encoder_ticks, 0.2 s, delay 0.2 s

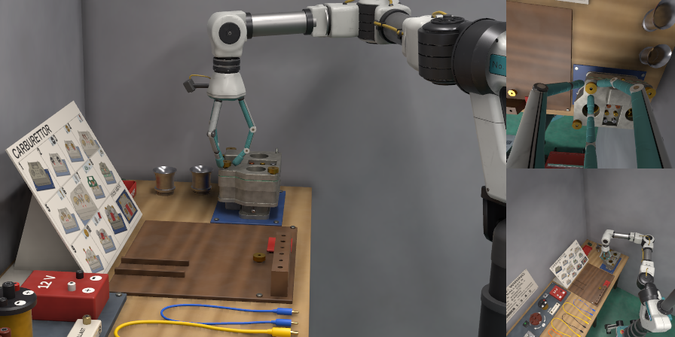R joints 84 113 -87 95 -88 87 -50, 253 -653 127, 0 0 -100, -85 -53 0, 30, tips 0 -21 199, 19 11 200, -18 11 200. Torso joints 395. Base. Camera 1109 966 644, -48 -83 -28, -87 49 2
3005,3335,1061,3130,1049,3033,1476,30,0,-21,199,19,11,200,-18,11,200,395,0,0,2048

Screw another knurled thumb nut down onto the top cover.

3022,3333,1046,3128,1041,3036,770,30,0,-21,199,19,11,200,-19,11,200,398,0,0,2048
